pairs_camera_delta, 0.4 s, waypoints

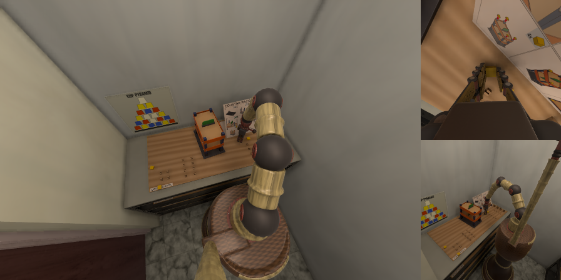R 259 -9 1207, 0 53 85, 44 -76 47, 25. Base. Camera 1054, 0 -53 -85

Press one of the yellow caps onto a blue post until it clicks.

position x=-52 y=-101 z=-111 rotation rx=+0.0 ry=+4.6 rz=+7.7 grip=-25 | base forward=+0 left=+0 turn_left=+0.0
